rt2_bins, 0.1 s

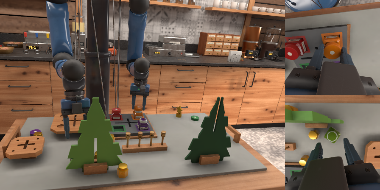R 644 -94 134, 24 5 -97, 20 -98 0, 56. L 337 197 97, 0 0 -100, 28 96 0, 43. Base. Camera 1350 -46 541, -91 23 -34, 22 97 8

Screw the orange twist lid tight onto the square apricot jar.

0 128 128 128 128 128 128 103 128 128 126 128 128 122 164 128 128 128
